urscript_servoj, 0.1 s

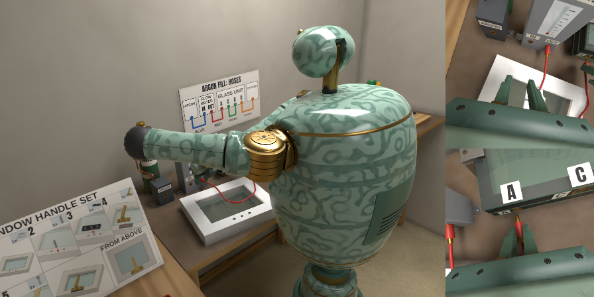R joints 87 12 -113 82 -147 70 -110, 559 -37 52, 49 0 -87, 1 -100 0, 14. L joints 104 45 -121 125 -153 76 -107, 464 189 139, 51 0 -86, 0 -100 0, 30. Torso joints 401. Base. Camera -449 679 749, 76 -50 -43, -58 -81 -9
servoj([1.5128, 0.2032, -1.9731, 1.4393, -2.5719, 1.2276, -1.9279]) # right
rq_move(223) # right
servoj([1.8214, 0.7802, -2.1131, 2.1862, -2.6742, 1.3325, -1.8675]) # left
rq_move(185) # left
set_torso([0.401])
set_base([0.000, 0.000, 0.0000])

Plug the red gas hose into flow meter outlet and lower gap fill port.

servoj([1.5146, 0.2024, -1.9758, 1.4291, -2.5735, 1.2297, -1.9287]) # right
rq_move(255) # right
set_base([0.000, 0.000, -0.0004])
